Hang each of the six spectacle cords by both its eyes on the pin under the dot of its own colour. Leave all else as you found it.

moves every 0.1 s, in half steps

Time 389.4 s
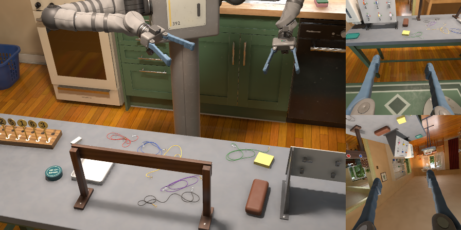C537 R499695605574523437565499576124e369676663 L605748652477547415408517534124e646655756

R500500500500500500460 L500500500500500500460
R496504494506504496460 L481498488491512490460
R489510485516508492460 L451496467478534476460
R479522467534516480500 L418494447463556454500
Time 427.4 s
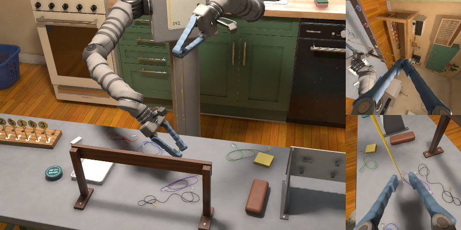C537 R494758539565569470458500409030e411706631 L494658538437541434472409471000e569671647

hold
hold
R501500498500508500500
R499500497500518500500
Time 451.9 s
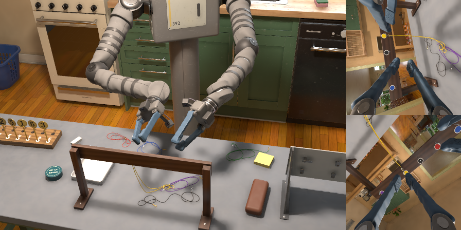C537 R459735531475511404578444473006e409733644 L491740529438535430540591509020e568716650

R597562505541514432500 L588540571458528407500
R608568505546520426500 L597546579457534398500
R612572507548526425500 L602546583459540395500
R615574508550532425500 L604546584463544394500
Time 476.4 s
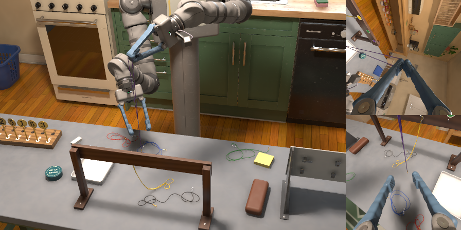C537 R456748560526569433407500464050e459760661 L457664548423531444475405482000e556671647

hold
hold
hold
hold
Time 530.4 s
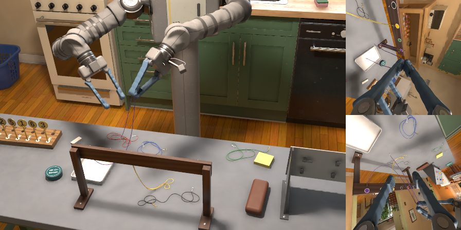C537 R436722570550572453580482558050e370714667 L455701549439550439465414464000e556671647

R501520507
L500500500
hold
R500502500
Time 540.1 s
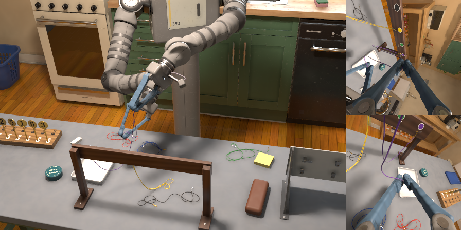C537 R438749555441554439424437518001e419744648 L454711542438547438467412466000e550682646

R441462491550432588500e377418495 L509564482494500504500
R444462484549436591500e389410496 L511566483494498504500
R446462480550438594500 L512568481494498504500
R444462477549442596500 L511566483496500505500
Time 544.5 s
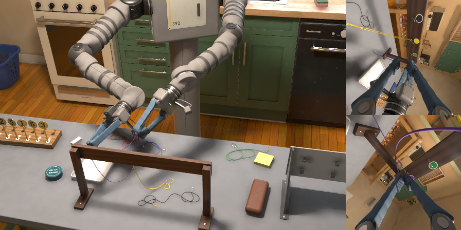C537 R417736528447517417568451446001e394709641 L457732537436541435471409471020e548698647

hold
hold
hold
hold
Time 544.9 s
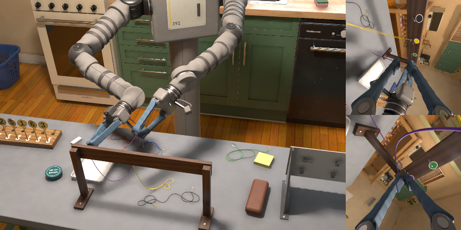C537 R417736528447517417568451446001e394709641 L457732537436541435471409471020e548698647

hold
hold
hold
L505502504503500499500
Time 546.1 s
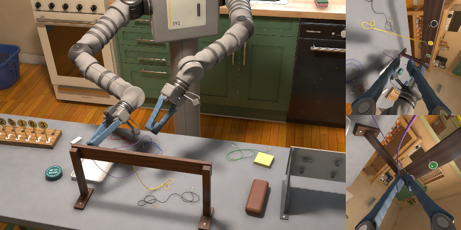C537 R417736528447517417568451446001e394709641 L469736547443562446455422457020e560690645

L530512527515504485500
hold
hold
hold
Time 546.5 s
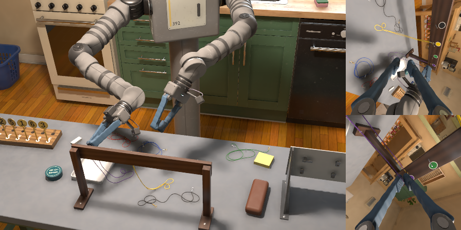C537 R417736528447517417568451446001e394709641 L472738550446569451449427453020e562688645

L499500502501500498500
hold
hold
hold
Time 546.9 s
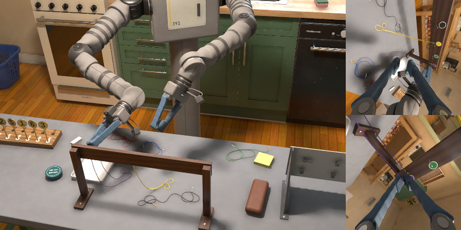C537 R417736528447517417568451446001e394709641 L472738550447569452449428453020e562688645

hold
R503500499
R505498498
R510496496
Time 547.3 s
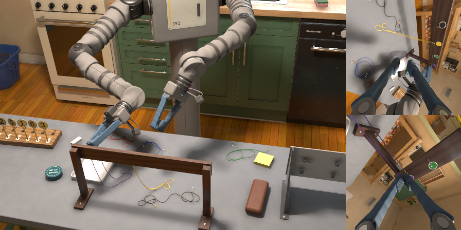C537 R417736528447517417568451446001e395709640 L472738550447569452449428453020e561688645

R513496495
R514496493
R512498492
R507500492
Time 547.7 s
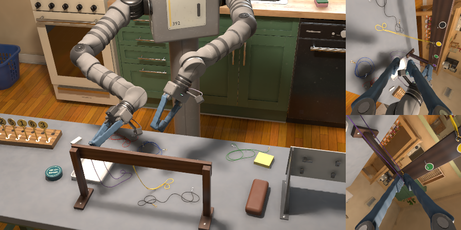C537 R419735526447517417568451446001e396709639 L472738550447569452449428453020e561688645

R503502493
R499504491
R499506491
R499506491
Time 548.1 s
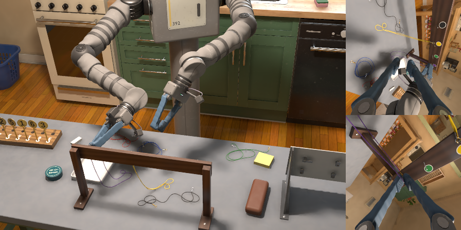C537 R419735525447517417568451446001e398709639 L472738550447569452449428453020e561688645

R499508491
R496508490
R496510490
R496508490
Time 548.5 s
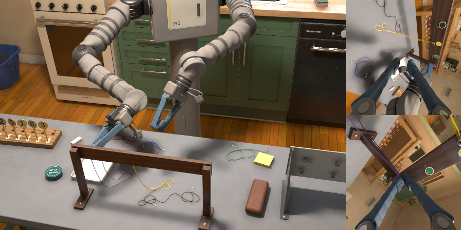C537 R419737523447517417568451446001e399709638 L472738550447569452449428453020e561688645

R497506490
hold
hold
hold
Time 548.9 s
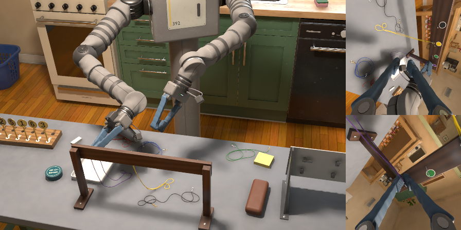C537 R419738522447517417568451446001e399710638 L472738550447569452449428453020e561688645

R500500500
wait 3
R500500500500500500510
R500500500500500500507
hold
hold
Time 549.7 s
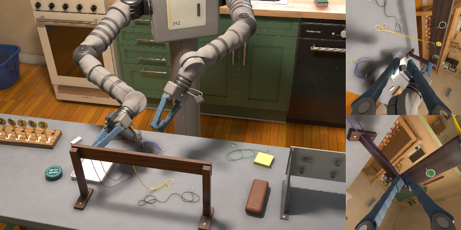C537 R419738522447517417568451446005e399710638 L472738550447569452449428453020e562688645

hold
hold
hold
R503502503
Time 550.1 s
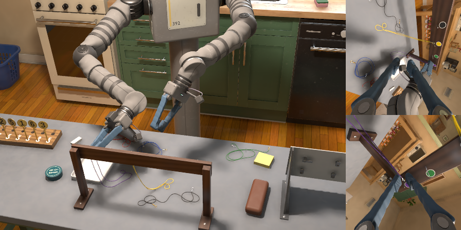C537 R419738522447517417568451446013e399710638 L472738550447569452449428453020e562688645

R506504507
R510506517
R515506526
R512498539
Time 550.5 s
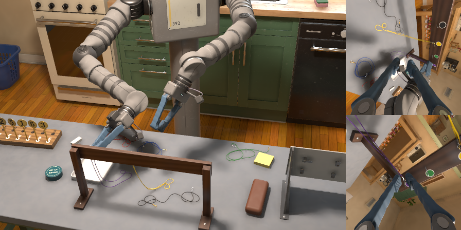C537 R420738524447517417568451446013e399710638 L472738550447569452449428453020e562688645

R507488552
R498474564
R493464569e452488528 L500500500
R490464561
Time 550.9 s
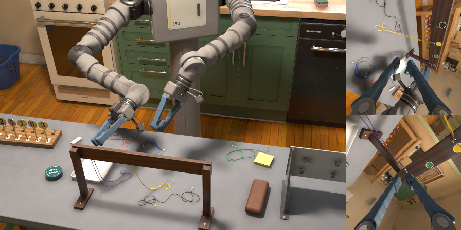C537 R421735534447517417568451446013e393711642 L472738550447569452449428453020e562688645

R491472548
R494484530
R497492514
hold
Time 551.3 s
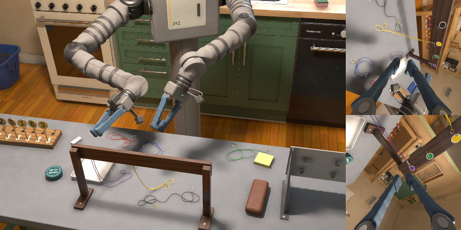C537 R420732540447517417568451446013e389709645 L473738550447569452449428453020e562688645

hold
hold
hold
R515506495501498492487 L515506506501498498500
R533514492504494484500 L532512511503494497500e534484501
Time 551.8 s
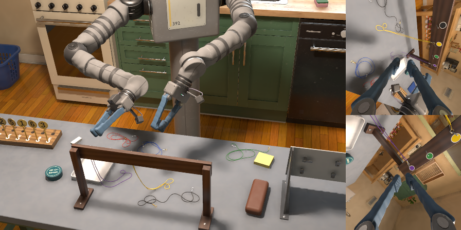C537 R420732540448519417568449446013e389709645 L473738551447570451449428453020e562688645

R563528483506490470500 L563522521504488495500e564474502
R590538476510488459500 L587532531507484494500e584466506
R612546470515486448500 L606540541507480492500e597462512
R623550468517486442500 L619544547510478491500e599462517
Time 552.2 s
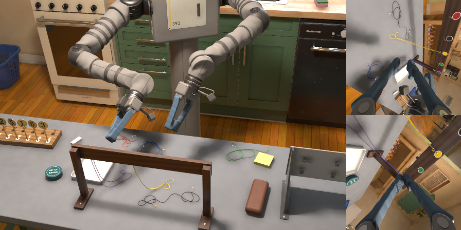C537 R432737537457532415560440447000e393710642 L485743554453572449451431447020e574683646

R630554467522488442500 L623544548512476492500e595464522
R632554468524490443500 L625546549512476492500e590470524
R632554468526492446500 L625548549512476492500e584474526
R631552470529494449500 L625546549512476492500e581478529
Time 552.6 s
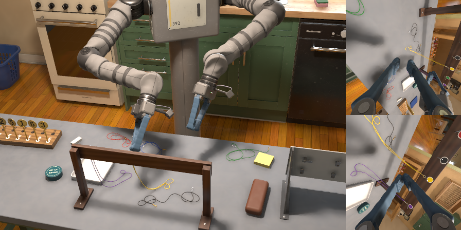C537 R456747530477555420540430440000e404711636 L507751563465577448457437436020e589677650

R631552470532498453500 L625546549514476493500e576482531
R631552470536500454500 L625544547514476493500e575486533
R631554470539502458500 L625546547514476493500e572490534
R629552471539504462500 L625546549514476493500e570494535
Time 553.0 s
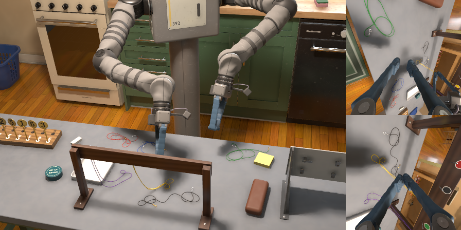C537 R477756525493574433522436426000e421711630 L528758571475582449464443426020e602675655

R624548471537506468500 L623546548513478495500e567496538
R616546474537506474500 L621544547513478495500
R595538480530506480500 L617544546513478495500
R570530488523506486500 L612540544512478496500
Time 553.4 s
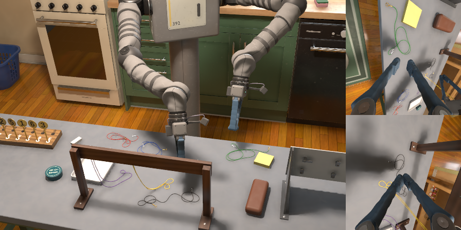C537 R495763521503586449511449414000e447707626 L547765579483586452472449418020e613675661

R542518493514504493500 L593534538510482496500
L570526529508486497500
L543516517
hold
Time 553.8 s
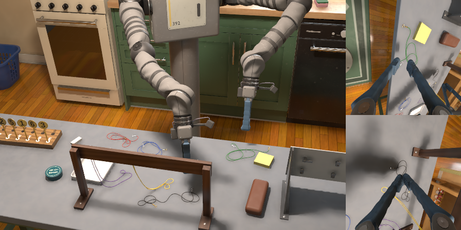C537 R499765521505588453509453412000e460703626 L558769583488588454478453415020e620676666

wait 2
L500500500
hold
R495504496496500498500
R487514490492498499500
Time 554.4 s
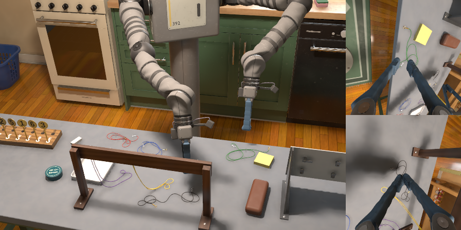C537 R499765520505588453509453412000e459703626 L559769583488588455478453415020e620676666

R471532475482494497500
R456556460469492496500
R444570451461490495500
R446576452461488495500
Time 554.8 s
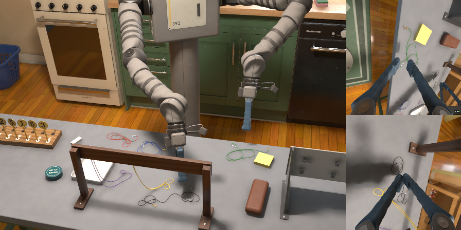C537 R492772515508581442511441420000e449711627 L559769583488588454478453415020e620676666

R456570460467490495500
R470558473478492495500
R483546484486496497500
R493532495
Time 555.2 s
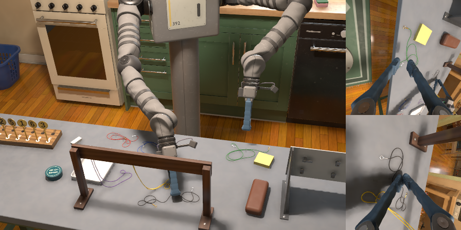C537 R487781510512572432513431429000e444719629 L559769583488588455478453415020e620676666

R500520504498500499500
R503510519504504502500
R508506533510506502500
R516506550516508502500
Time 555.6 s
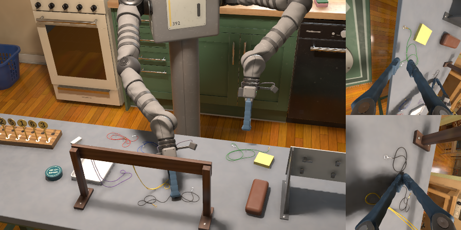C537 R487784512511572432512431429000e443720630 L559769583488588455478453415020e620676666

R527506561518508503500
R535506566518508503500e485502500
R541504569516508502500
R543504569517508501500
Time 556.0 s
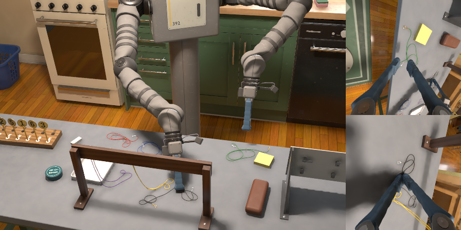C537 R491785521507578438509437423000e440721630 L559769583488588455478453415020e620676666

R546504573517506501500
R544506572517506501500
R542504571515508500500
R539504572515508500500
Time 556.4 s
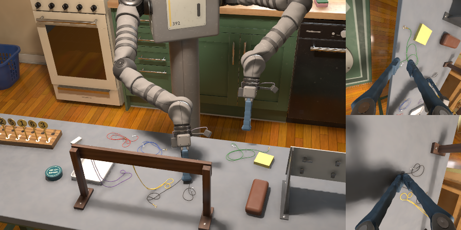C537 R497785531504581442506442419000e439723631 L559769583488588455478453415020e620676666

R539504572513508499500
R539504572513508499500
R540504571513510499500
R538504570515508500500
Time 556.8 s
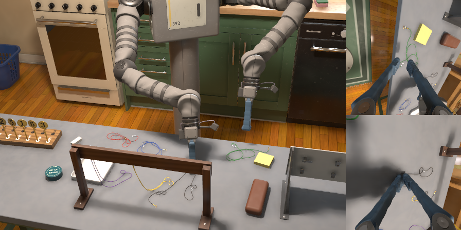C537 R504785544501585447501447415000e440725632 L559769583488588455478453415020e620676666

R533504561513508499500
R528504548509506499500
R519504534506504500500
hold
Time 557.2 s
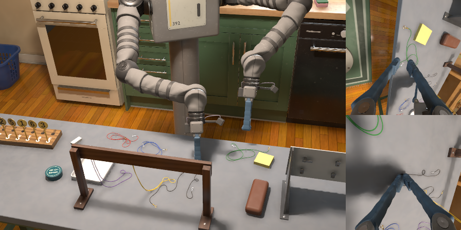C537 R509785552499588452498452412000e441726632 L559769583488588455478453415020e620676666

hold
hold
hold
R501502509500502500500
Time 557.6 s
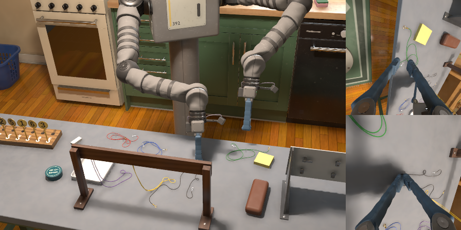C537 R509785553499588453498453412000e442726632 L559769583488588455478453415020e620676666

R502504520500504500500
R501504539500508500500e488506504
R499504556502512501500
R498504568502514501500
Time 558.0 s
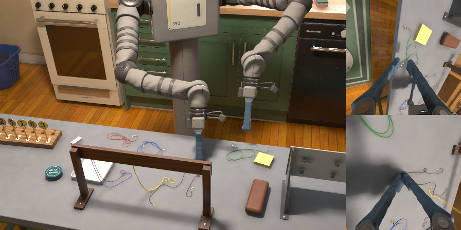C537 R510785560496588452494452412000e440727632 L559769583488588455478453415020e620676666

R499506575503516499500
R500506580503516499500
R497506581503516499500
R494506582502516501500
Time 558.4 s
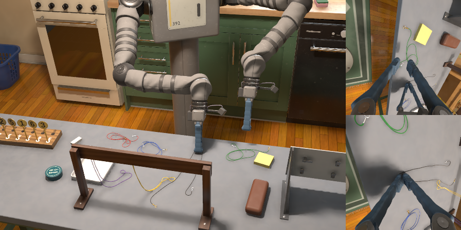C537 R510785572493588454486453413000e438730634 L559769583488588455478453415020e620676666

R494506582499514502500
R495506580501514503500
R496506574502512501500
R498506564
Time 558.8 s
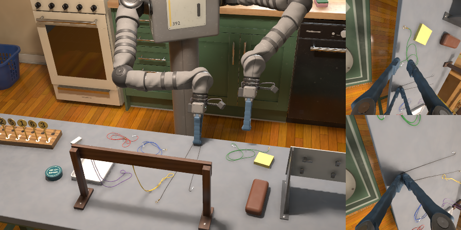C537 R509785584490588454480453414000e436733636 L559769583488588455478453415020e620676666

R500506552500506500500
R501506539
R500506526
R500506515
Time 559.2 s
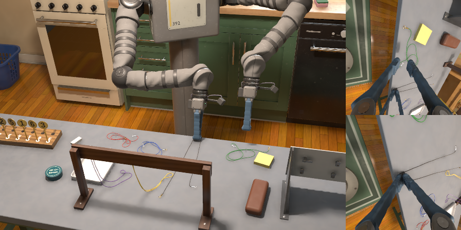C537 R510785590489588454478453415000e435735637 L559769583488588455478453415020e620676666

hold
hold
hold
hold
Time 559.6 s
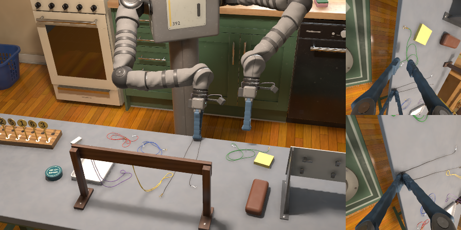C537 R510785590489588454478452415000e436735637 L559769583488588455478453415020e620676666

hold
hold
R500502500
R498498499
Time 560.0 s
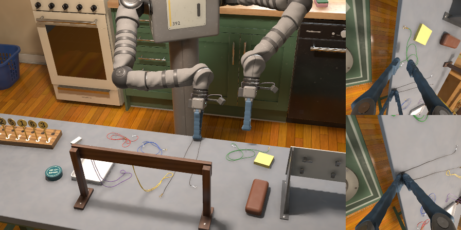C537 R510785590489588454478453415000e436735637 L559769583488588455478453415020e620676666

R489482500
R478462500500502500500
R461432499495506496500
R449410498492512488540
